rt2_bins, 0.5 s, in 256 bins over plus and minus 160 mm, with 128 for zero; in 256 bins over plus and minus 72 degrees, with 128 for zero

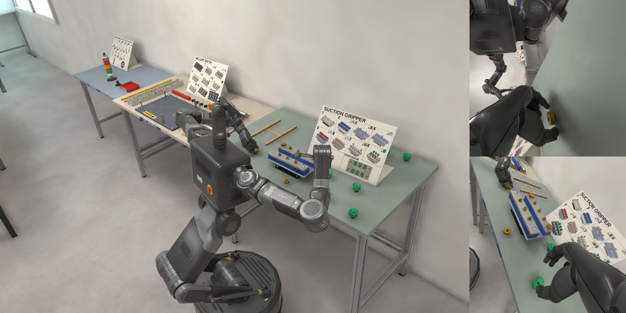R 378 -260 1003, 0 0 -100, 70 71 0, 47, tips 15 16 125, 24 77 126, 6 77 126, -10 40 66, -21 39 59. L 395 288 864, 55 -48 -68, 66 75 0, 27, tips 15 -18 124, 15 -76 126, 6 -44 74, -10 -41 64, -22 -40 58. Base. Camera -577 -1288 2066, 39 74 -55, 85 -52 -11

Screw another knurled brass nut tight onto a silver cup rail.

0 128 128 128 128 128 128 131 128 128 128 128 128 128 128 128 128 128 128 128 128 128 128 127 128 139 128 128 128 185 128 128 128 128 128 128 128 128 128 128 129 128 128 129 129 128 128 128
